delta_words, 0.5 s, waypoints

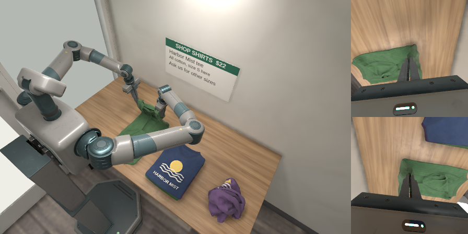R -51 1116 919, -8 99 13, -57 7 -82, 4. L -248 1116 1056, 15 99 -2, 58 -7 81, 4. Base. Camera 1319, 3 78 63, 100 -4 0

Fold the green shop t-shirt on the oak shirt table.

R right 1 down 1 tipaway 0 close 4 L right 1 down 1 tipaway 0 open 1 B363497499
